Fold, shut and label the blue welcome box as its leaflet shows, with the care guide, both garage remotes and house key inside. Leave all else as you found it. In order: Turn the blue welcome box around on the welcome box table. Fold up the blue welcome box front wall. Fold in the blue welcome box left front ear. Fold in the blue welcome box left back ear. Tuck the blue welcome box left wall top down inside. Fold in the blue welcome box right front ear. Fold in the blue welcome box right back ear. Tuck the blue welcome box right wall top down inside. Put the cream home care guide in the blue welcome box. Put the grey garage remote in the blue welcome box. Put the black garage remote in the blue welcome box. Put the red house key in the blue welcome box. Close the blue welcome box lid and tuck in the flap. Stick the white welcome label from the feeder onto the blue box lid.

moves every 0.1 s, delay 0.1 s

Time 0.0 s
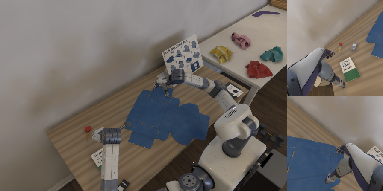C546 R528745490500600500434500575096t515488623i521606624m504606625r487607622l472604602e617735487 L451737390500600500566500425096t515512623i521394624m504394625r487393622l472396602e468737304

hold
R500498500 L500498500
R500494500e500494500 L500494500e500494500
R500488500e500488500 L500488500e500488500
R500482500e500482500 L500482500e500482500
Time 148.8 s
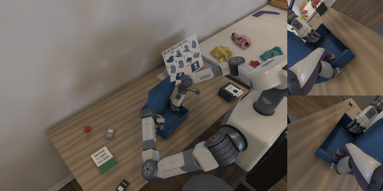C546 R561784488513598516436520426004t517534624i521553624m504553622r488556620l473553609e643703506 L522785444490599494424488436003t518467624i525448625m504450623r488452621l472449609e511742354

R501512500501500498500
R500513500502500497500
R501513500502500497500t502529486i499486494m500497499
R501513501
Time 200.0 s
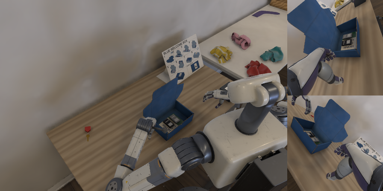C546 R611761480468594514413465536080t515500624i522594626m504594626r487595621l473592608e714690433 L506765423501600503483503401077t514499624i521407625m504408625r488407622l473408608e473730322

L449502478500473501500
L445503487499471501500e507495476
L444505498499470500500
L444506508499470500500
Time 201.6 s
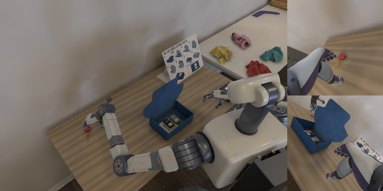C546 R611761480468594514413466536080t515500624i522594626m504594626r487595621l473592608e714690433 L418773444499600501600501492077t514499624i521407625m504408625r488407622l473408608e478737367

L464513521499480501500
L474525516499485501500
L487523510500492501500
L496510506500497501500
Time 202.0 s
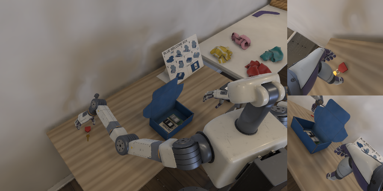C546 R611761481468594514413466536080t515500624i522594626m504594626r487595621l473592608e714690432 L406781450499600500599501515077t514499624i521407625m504408625r488407622l473408608e480728385

hold
hold
hold
hold
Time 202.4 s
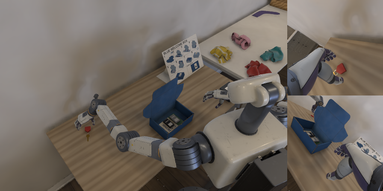C546 R611761480468594514413466536080t515500624i522594626m504594626r487595621l473592608e714690433 L406781451498600500599502515077t514499624i521407625m504408625r488407622l473408608e480727386

hold
hold
L500500501
hold
hold
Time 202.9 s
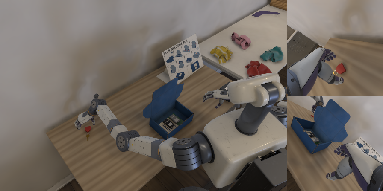C546 R611761480468594514413466536080t515500624i522594626m504594626r487595621l473592608e714690433 L406781451498600500599502515077t514499624i521407625m504408625r488407622l473408608e480727387

hold
L499512500t501495500i500505500m500505500r500504500l499506501
L498524501500499500500l499506501
L499524501i500505500m500505500r500504500
L500516501t500495500i500505500m500505500r500505500
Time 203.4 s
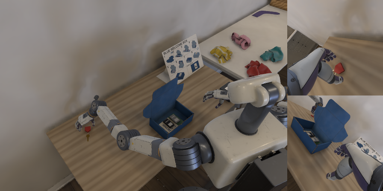C546 R611761480468594514413466536080t515500624i522594626m504594626r487595621l473592608e714690433 L405787451499600500599501516068t515495624i521411625m504412625r488410622l473416611e481726390

L500509500t500495500i500505500m500505500
L500505500i500505500m500505500r500505500l499497498
Lt500496500i500505500m500505500r500505500l499497498
Lt500496500i500505500m500505500r500505500l499497498
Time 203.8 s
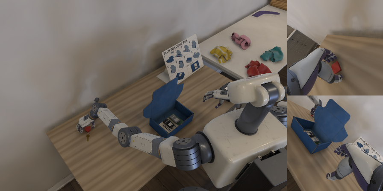C546 R611761480468594514413466536080t515500624i522594626m504594626r487595621l473592608e714690433 L405791451498600500599502516058t515490624i521417625m504418626r488415622l473417611e482725391

Lt500496500i500505500m500505500r500505500l499492498
L500501500t500496500i500505500m500505500r500505500
Lt500495500i500505500m500506500r500505500
Li500505500m500505500r500505500
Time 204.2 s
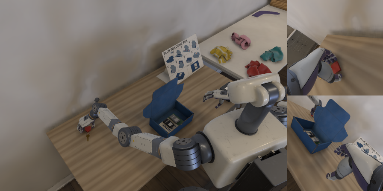C546 R611761480468594514413466536080t515500624i522594626m504594626r487595621l473592608e714690433 L405791451498600500599501516049t515487624i521423625m504424626r488422622l472411609e482725391

Lt500495500i500505500m500506500r500505500
Lt500495500i500505500m500506500r500505500
Li500505500m500506500r500505500
Lt500495500i500505500m500506500r500505500
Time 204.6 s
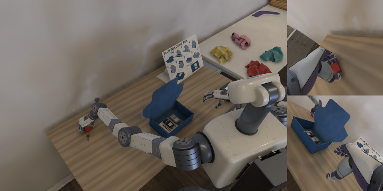C546 R611761480468594514413466536080t515500624i522594626m504594626r487595621l473592608e714690433 L405791451499600500599501516038t515484625i521430625m504431626r488428622l472410609e482725391

Lt500499500i500505500m500501500r500505500
Li500505500r500505500
Lt500495499i500501499m500503499r500507500
Lt501487498i500504498m500505498
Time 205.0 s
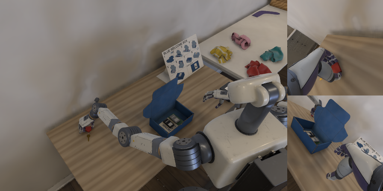C546 R611761480468594514413466536080t515500624i522594626m504594626r487595621l473592608e714690433 L405791451498600500599501516036t515484625i521434626m504433626r488434622l472410609e482725391

Lt501481497i499507498m500506498l500501500
Lt501481496i499508498
Li499509498m501506498
L500492500m501507498r500501500l500502500
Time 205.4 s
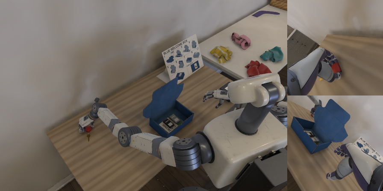C546 R611761480468594514413466536080t515500624i522594626m504594626r487595621l473592608e714690433 L405791451499600500599501516033t515481624i521433625m503433626r488439622l472411609e482725391

L501475500
L507467496500502501500t500483497
L520471490500505500500l500501500
L531480485499507500500e497527458
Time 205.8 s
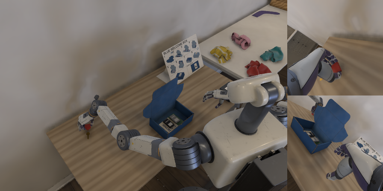C546 R611761480468594513413466536080t515500624i522594626m504594626r487595621l473592608e714690433 L407781450498600500599502514033t515481624i521433625m504433626r488439622l472413609e481731382

L541485481500510500500
L548490478500512499500l500501500
L551492476500512499500
L552492475499513499500
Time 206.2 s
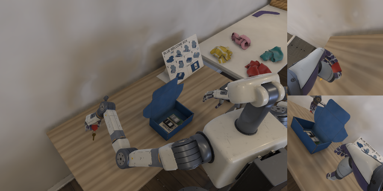C546 R611761480468594513413466536080t515500624i522594626m504594626r487595621l473592608e714690433 L422776443497600500600503502033t515481624i521433625m504433626r488439622l472414609e481740367

L553493475499513499500
L551493476500513499500l500501500
L552493476500513499500e504505461
L552493476500513499500
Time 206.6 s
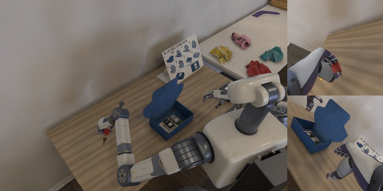C546 R611761480468594513413465536080t515500624i522594626m504594626r487595621l473592608e714690433 L446772432497600501598503481033t515481624i521433625m504433626r488439622l472415609e483747344

L551493477499512499500
L551493477499512500500l500501500
L553493477500513500500
L553493479500513499500
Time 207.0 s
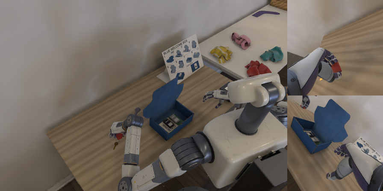C546 R611761480468594513413466536080t515500624i522594626m504594626r487595621l473592608e714690433 L468769422497600501593504464033t515481624i521433625m504433626r488439622l472416609e486748331

L553493486500513499500e505501487
L555494494499512499500
L556495504499511499500
L555496514500510499500
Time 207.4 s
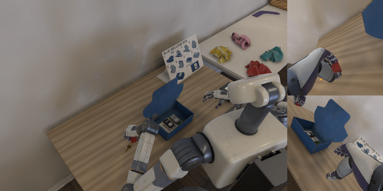C546 R611761480468594514413466536080t515500624i522594626m504594626r487595621l473592608e714690433 L490766417497600502585503448033t515481624i521433625m504433626r488439622l472417609e490750331

L551497524500509500500
L547499531500508500500
L543500537500507500500e521512550
L541500540500506499500e522508550
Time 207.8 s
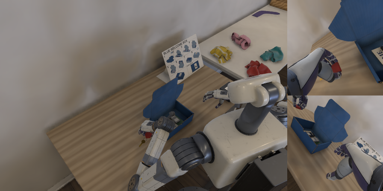C546 R611761480468594514413466536080t515500624i522594626m504594626r487595621l473592608e714690433 L511765427497600502578503438033t515481624i521433625m504433626r488439622l472417609e499757348

L540500541500505499500e524505548
L540500540500505500500
L539499540500505500500
L539499540500505499500
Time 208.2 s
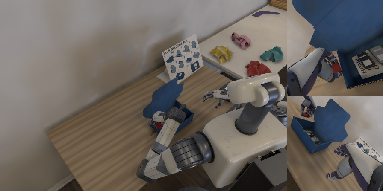C546 R611761480468594514413466536080t515500624i522594626m504594626r487595621l473592608e714690433 L528765444497600502573503432033t515481624i521433625m504433626r488439622l472417609e510758368

L539500540500505499500
L539501540501506500500e526492536
L536506537501505500500e523492530
L531514532501504500500e520494521
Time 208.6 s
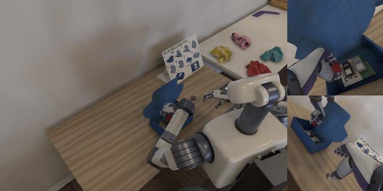C546 R611761480468594514413466536080t515500624i522594626m504594626r487595621l473592608e714690433 L545765461498600502568503426033t515481624i521433625m504433626r488439622l472417609e521756383

L519525519
L507533507
L500535500
L498530499
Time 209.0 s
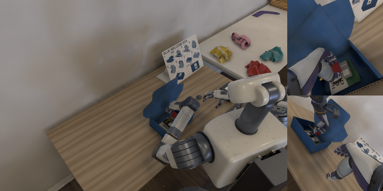C546 R611761481468594514413466536080t515500624i522594626m504594626r487595621l473592608e714690433 L552776468498600502566503425033t515481624i521433625m504433626r488439622l472417609e525757383

L499521499
L500513499
L500506500
hold
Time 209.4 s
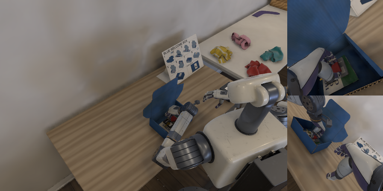C546 R611761480468594514413466536080t515500624i522594626m504594626r487595621l473592608e714690433 L552784468498600502566503425033t515481624i521433625m504433626r488439622l472417609e525758380

hold
R499499504498506503500t500512500i499489500m500489500r500488500l499487501 L499500500t499491499i500505499m500504499l500501500
R498498508495512507500m500488500 L500499500t499500500i500501500m500501500l501500500
R497497509494514509500t500511500i500490500m500488500r500488500l500488500 L500498500t500502500i500498500m500498500r500498500l500497500
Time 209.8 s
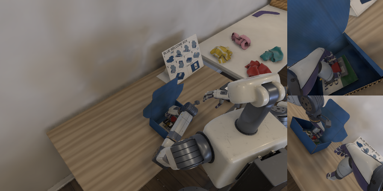C546 R611761481466593514417464542068t515505625i521588626m504589626r487589622l473585610e714691432 L551784468498600502566503425034t515482624i521433625m504433626r488439622l472417609e525758380

R497497509494515509500t500510500i500490500m500488500r500488500 L500495500t500504500i500496500m500496500r500495500l500495500
R498497510494516509500t500501500i500500499m500499500r500495500l500501500 L500489499t500509500i500486500m500485499r500489500l500494500
R498497511494517510500t500510499i500495499m500497499r500496500l500499500e501522490 L501484499t500508500i500488500m500487499r500485500l501498500
R497496512493519511500t500503500i500495500m500496500r500497500l500497500 L501478498t500501500i500492500m500491499l500501500
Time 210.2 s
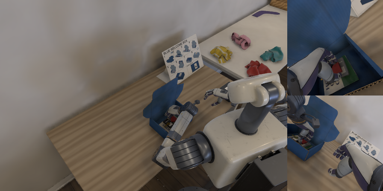C546 R610760485457589514433459562050t515514625i521580625m504579626r487577622l473579609e715700428 L551781468498600502566503425049t515488625i521424626m504424626r488431622l473411609e525757381

R496495515492523513500t500504500i500495500 L501466494m500498500r500490500l500505500e497494510
R495496516490526515500i500499500m500499500 L497458486501500499500l499503500e493495507
R495496517490527516500t501513498i500495499m500498499 L485465474503500498500l499502500e483501491
R495495516490527516500t500502500i500499500 L473478465505499497500l500502500
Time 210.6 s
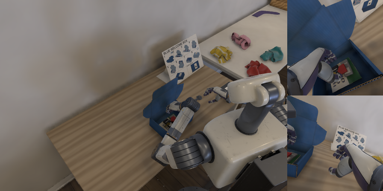C546 R608758492446582519466458584041t515519624i521575625m504575625r487574622l473576609e713715423 L551766464499600504566504425053t515488624i521420626m504419625r488419622l472415609e521756382

R494494515490527515500t500508499i500495500m500496500 L465485461506498496500
R494495515490527515500t499494501i500501501m499500501 L463488460506498496500
R493496516490528516500 L463490460507498496500
R493496516490527516500 L463491461508498496500e468499447
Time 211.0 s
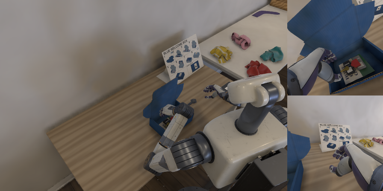C546 R606755499438572530510469594033t515524624i521572625m504572625r487574622l473576609e703735417 L537760448504599513568507427053t515487624i521420626m504419625r488419622l473417609e509760364

R492495515490527516500t500498500 L460491463509498495500e466494442
R492495515490527515500e452537501 L460491472510497493500e470490441
R491495515489527515500e448532505 L465494492513497492500
R491495514491523513500 L473497508513496493500
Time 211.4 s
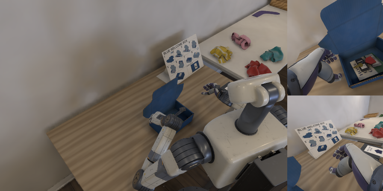C546 R603753506437563546551490585038t515520624i521573626m504573626r487574622l473576609e684750417 L521756435512595528571511431053t515487624i521420626m504419625r488419622l473417609e497756341

R494498509494513508500 L485500509508497496500
L495500504503499498500
R499499500 L500500500
R499499499501500500500
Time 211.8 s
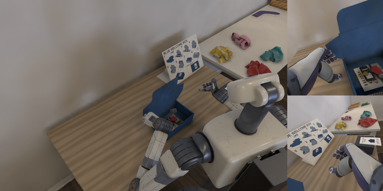C546 R602752509439561551565501576038t515520624i521573626m504573626r487574622l473576609e676754418 L515755439517591537574514434053t515487624i521420626m504419625r488419622l473417609e496755337

hold
R498500500500500500500
R499500500
hold
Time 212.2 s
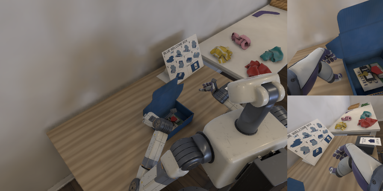C546 R601752509439560552565501576038t515520624i521573626m504573626r487574622l473576609e675754418 L515755438517591537574514434053t515487624i521420626m504419625r488419622l473417609e496755336

hold
hold
R501500500
R502500500
hold
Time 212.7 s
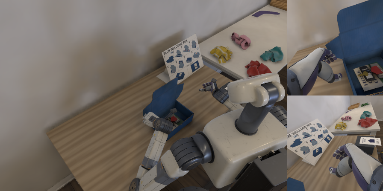C546 R602752509439560552565501576038t515520624i521573626m504573626r487574622l473576609e676754417 L515755438517591537574514434053t515487624i521420626m504419625r488419622l473417609e496755337

hold
hold
B501496505
B504487518
B509476535
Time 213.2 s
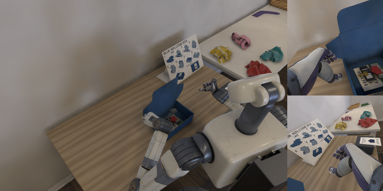C546 R601752509439560551565501576038t515520624i521573626m504573626r487574622l473576609e676754420 L515755438516591538575514435053t515487624i521420626m504419625r488419622l473417609e498755336

B513465550
B513456560
B511452564
B510452564
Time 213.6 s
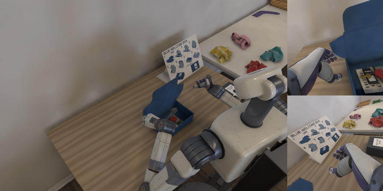C546 R588752520432560541552501586038t515520624i521573626m504573626r487574622l473576609e677754445 L515756435510591540584513447053t515487624i521420626m504419625r488419622l473417609e517755331

B507458556
B504465547
B501477533
B500490515
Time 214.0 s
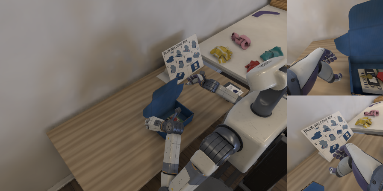C546 R577752526426560529537501593038t515520624i521573626m504573626r487574622l473576609e676754464 L518755431503591541591514461053t515487624i521420626m504419625r488419622l473417609e534755328

hold
hold
hold
R501500501
